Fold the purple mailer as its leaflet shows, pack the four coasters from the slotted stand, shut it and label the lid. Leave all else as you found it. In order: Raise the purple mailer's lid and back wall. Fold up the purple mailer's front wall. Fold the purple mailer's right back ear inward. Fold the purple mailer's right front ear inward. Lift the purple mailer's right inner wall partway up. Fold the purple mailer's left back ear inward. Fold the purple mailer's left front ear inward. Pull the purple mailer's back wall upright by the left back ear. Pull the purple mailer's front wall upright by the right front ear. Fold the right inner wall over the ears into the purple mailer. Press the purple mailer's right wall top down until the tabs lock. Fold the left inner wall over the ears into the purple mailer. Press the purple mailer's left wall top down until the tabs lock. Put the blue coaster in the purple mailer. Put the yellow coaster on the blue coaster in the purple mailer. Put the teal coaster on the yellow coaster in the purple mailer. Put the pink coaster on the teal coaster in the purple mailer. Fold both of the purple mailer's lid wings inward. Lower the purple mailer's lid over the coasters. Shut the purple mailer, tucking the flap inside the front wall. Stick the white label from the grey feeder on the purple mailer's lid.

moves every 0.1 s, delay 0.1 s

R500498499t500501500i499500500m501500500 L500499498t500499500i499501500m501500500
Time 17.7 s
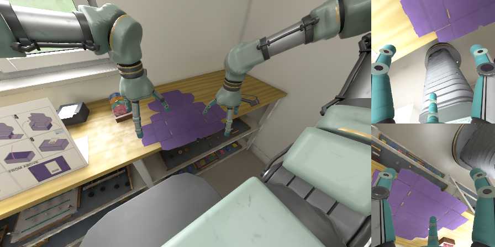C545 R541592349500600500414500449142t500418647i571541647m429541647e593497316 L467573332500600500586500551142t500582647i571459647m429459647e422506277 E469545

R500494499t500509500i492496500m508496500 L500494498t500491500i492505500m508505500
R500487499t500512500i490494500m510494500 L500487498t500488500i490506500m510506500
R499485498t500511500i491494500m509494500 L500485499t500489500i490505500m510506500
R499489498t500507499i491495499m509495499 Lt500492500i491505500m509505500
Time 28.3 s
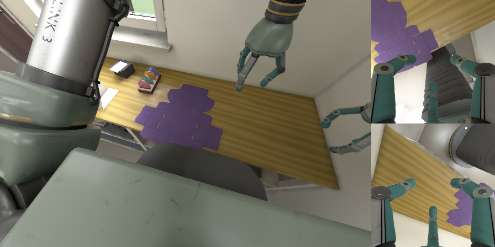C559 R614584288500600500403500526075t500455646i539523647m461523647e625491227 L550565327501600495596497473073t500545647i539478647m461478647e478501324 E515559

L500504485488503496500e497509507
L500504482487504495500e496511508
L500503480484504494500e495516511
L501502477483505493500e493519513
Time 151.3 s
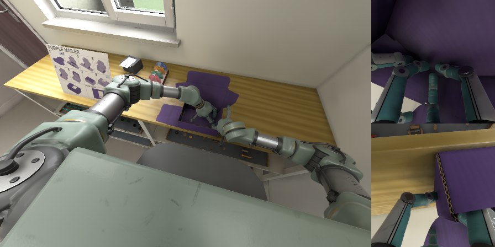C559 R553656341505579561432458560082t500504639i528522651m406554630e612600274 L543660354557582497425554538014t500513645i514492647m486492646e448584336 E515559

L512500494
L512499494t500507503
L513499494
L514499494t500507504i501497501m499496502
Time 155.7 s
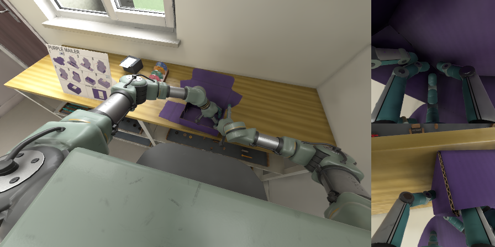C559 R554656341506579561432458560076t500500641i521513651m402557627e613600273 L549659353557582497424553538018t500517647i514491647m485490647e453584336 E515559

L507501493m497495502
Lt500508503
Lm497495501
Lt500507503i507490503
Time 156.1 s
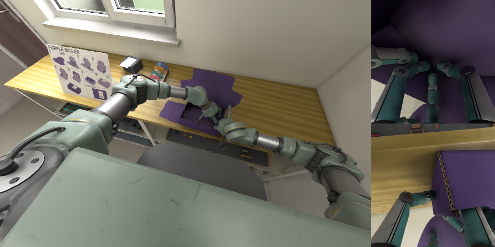C559 R555656341506579561432458561076t500499641i521513651m402557627e613600273 L549659353556583498424553538018t500517647i514492647m485490647e454584336 E515559

Lt500506503
Rt500506497i497497498m498500498 Lm498496501
Rt500512493i487491495
Rm497500497 Lt500506502
Ri487492495m496501496 Lt500505502m498497501
hold
Rm497502496
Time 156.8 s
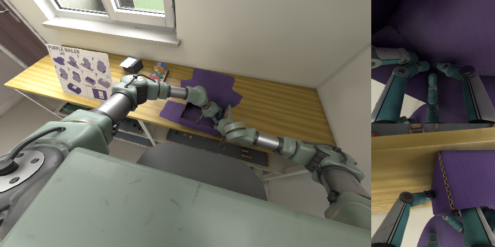C559 R554656341506579561432459560076t500499642i520512651m401556626e613600273 L550659353557582498424553538018t500517647i514492647m485491647e454584336 E515559

Rm499502498
Lt500504502m499497501
hold
Li508490503m499498501
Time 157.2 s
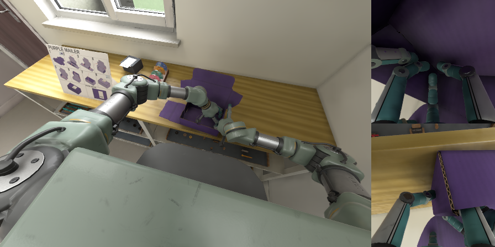C559 R554656341506579561432458560076t500499642i520512651m401557626e613600273 L550659353557582497424553538018t500517647i514492646m485491647e454584336 E515559

Lt500504502
hold
Li508489504
Lt500503502
Lm499498502
L505501494
L507501493m500498501
L508501493
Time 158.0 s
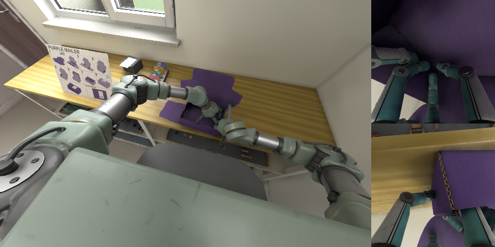C559 R554656341506579561432458561076t500499642i520512651m401557626e613600273 L550659353557582497424553538017t500516647i514492646m485492647e454584336 E515559

L508501493t500504501i507488504
L508501493
hold
Li507487504
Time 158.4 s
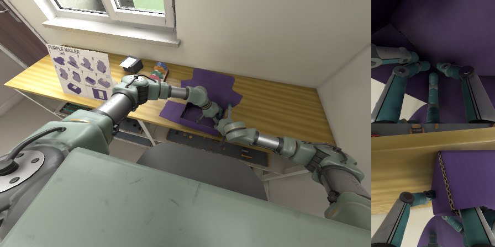C559 R555656341506579561432459561075t500499642i519511651m401557626e613600273 L550659353557582497425553538017t500517647i514493646m486493647e454584336 E515559

Lt500503501i507486504m500497500
Lm500496500
Rt500508495i496497497m501499501 Lt500502501i507485504
Rt500512492i486492494
Rm502499501
Rm503499503 Li507484505
Rm504499503
Lm500496501
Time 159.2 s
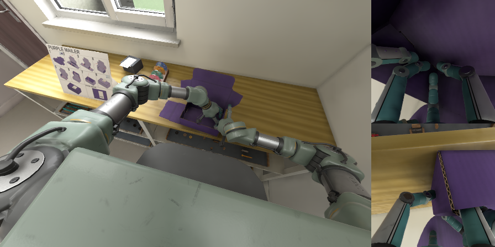C559 R555656341506579561432459560073t500499642i519511651m403556628e613600273 L551659353557582497425553538016t500517647i514493646m485492647e455584336 E515559

Rm501501501
Li507483504
Lt500501500m500495500
hold
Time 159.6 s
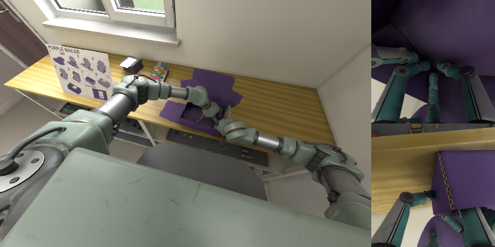C559 R555656341506579561432459561072t500499641i519511651m405556630e613600273 L551659353557582497425553538016t500517647i514493647m486492647e455584336 E515559

Li507482504
hold
Li508482504
Lm501496501
Lt500502501
L508500493
L509500493i508482504m501496501
L510501492
L511501492i508481504
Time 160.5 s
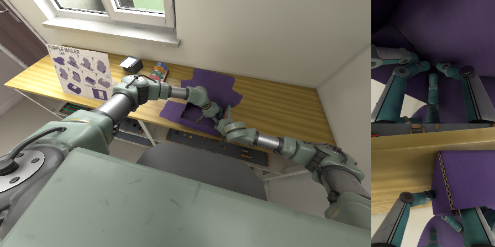C559 R555656341506579561432459561072t500499641i519510651m405556630e613600273 L551659353557582497424553538016t500517646i514493647m486492647e455584336 E515559

hold
hold
hold
L495494497
L480486500t500501501i509480504
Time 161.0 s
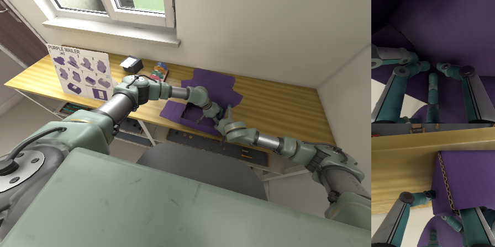C559 R555656341506579561432459561072t500499641i519510651m405556630e613600273 L551659353557582497424553538016t500516646i514493646m486492647e455584336 E515559

L471473503
L471462505m500501500
L477452504500500500500t500499500i502491501m499503500e476466510
Rm495499496 L484449503t500499499i496509498m499503499
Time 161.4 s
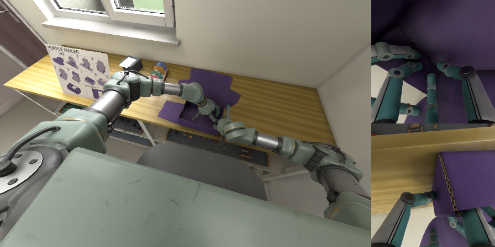C559 R553656341505579561432458560075t500502640i519514651m405557629e612600273 L542651354557582497425554538030t500518647i522474650m486489647e443577338 E515559

Rt500510493m494498496 L492461500i492514497
Rm495497497 Li494515497
Rm497497499 Li497510498m500501500
Ri487488494m499499499
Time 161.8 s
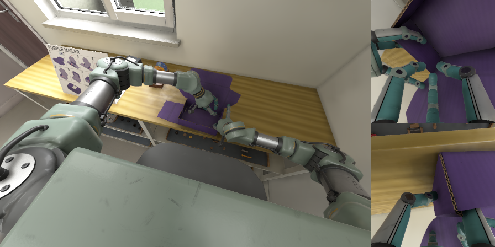C559 R553656341505579561432458560077t500503640i519514651m401554627e612600274 L539639355557582497425554538019t500517646i515488648m486491646e441570340 E515559

Rt500510493m501502500
L500497499500500499500t500498500i497502499m502501500
Rm499507496 L503493499498498496500t500497499i494503497m504502498
Rt500510493m501507497 L506489499495495491500t500498500i498501500m502501500
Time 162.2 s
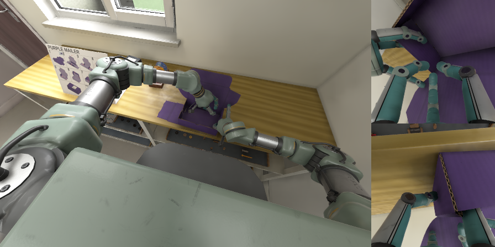C559 R553656341505579561432458560077t500503640i519515651m402555627e612600273 L540639355557582497425554538015t500516646i514492647m486492646e440570340 E515559

Rm501507497 L510490498492493486500t500497499i496502498m504502498
Rt500510493m499504497 L512495498491491484500t500501501i502499501m499499501
Rm497500497 L515501497490491482500t500501501i501499501m499499501
Rm496496498 L520503496490491482500
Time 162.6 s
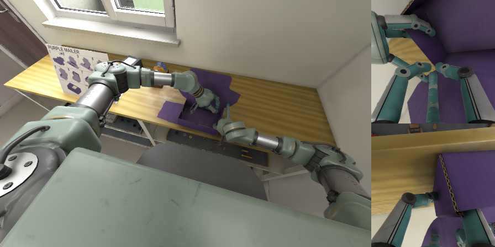C559 R553656341505579561432458560079t500504639i518515651m403561626e612600273 L544636355570572495432568526011t500514646i511493646m489493646e437577337 E515559

L527506492492493486500
Rm495499496 L533506489495495491500
Rm494500495 L526505490
Rt500511492m495500495 L515502494
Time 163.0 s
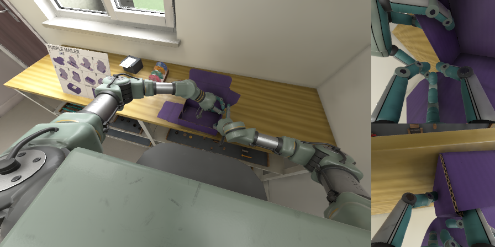C559 R553656341505579561432458560078t500504640i519515651m402556627e613600273 L554638352580560495442580515013t500515647i512493647m488493646e442586335 E515559

Rm499501498
Rm503502502
Rm507503504 Li502498501
Li502497501
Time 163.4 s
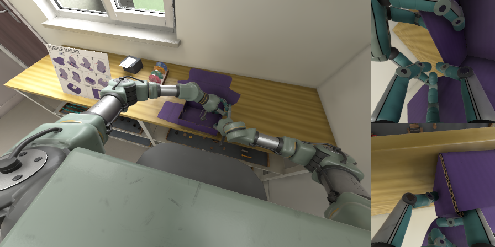C559 R554656341505579562432457560079t500505639i519515651m400556625e613600273 L555639352581559495442580514011t500515647i511495646m488493647e443586335 E515559

L501501498500499500500
L501505499500498500500i502496501
L501510499
L500514499i502496501
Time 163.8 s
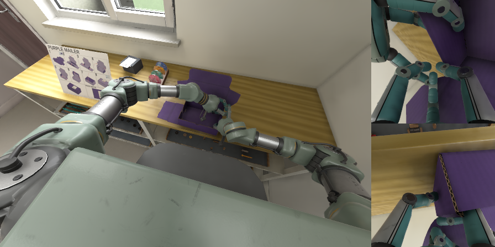C559 R554656341505579561433457560077t500505640i519515651m405556628e613600273 L556640352581559496442581513011t500513646i512494646m488493646e443587334 E515559

L500516499
L499518498i501498501
L499517498t500509504i500501500
L500515497t500514507i499502500
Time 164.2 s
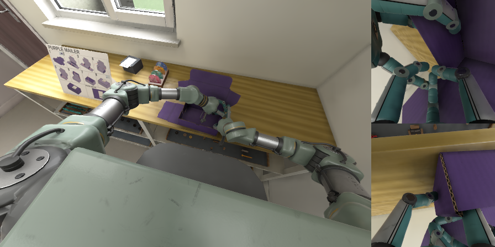C559 R554656341505579561432458560076t500504640i519515651m406557629e613600274 L556644353581558497443581513006t500502640i514490647m488493646e444590333 E515559

L501514497t500520509
L501514497t500525511
L501514497t500529513
Lt500533515
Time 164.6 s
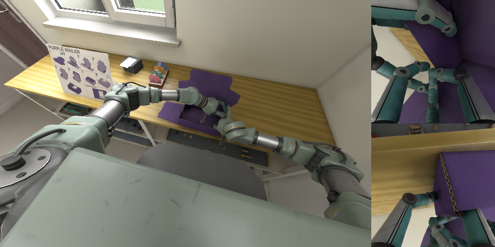C559 R554656342505579561432458560076t500504640i519514651m406557629e613600274 L556645353581558497443581513005t500498637i513492647m488493646e444591333 E515559

Lt500537516
Lt500541516
Lt500544516
Lt500547515
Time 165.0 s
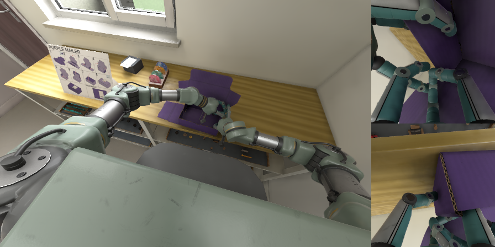C559 R554656342505579561432458560076t500504640i519514651m406557629e613600274 L556645354582558497443581513003t500500638i513492647m488493646e445591334 E515559

L501517497t500550515
L501519497t500551514
hold
hold
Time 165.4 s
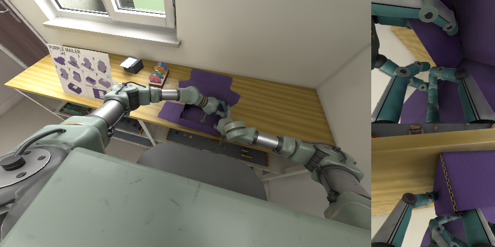C559 R555656342505579561432458560076t500504640i519514651m406557629e613600275 L556644354582558497443581513004t500502640i513492647m488493646e445591334 E515559

hold
R498498500 L501521497
R499500501
R499501502m494498497
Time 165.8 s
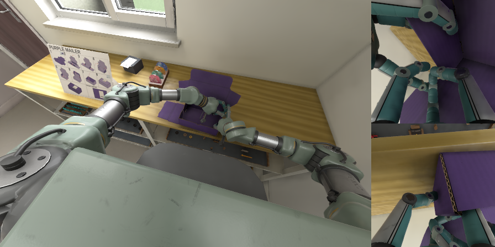C559 R555656343505579561432458560076t500504640i519514651m406557629e613600275 L556644354582558497443581513005t500502640i513492647m488493646e445591334 E515559

R499502502i485489493m492496495 L501520497
R500503503m491495495 L501521497
R500504503m496496498
Rt500510493m497501497
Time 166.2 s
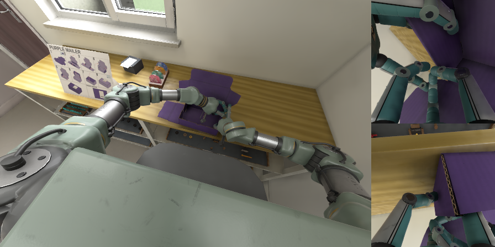C559 R555657343505579561432458560079t500505639i520514652m399552626e613601275 L556645355582558497443581513005t500503640i513492647m488493646e445591334 E515559

Rm501506498
hold
hold
hold
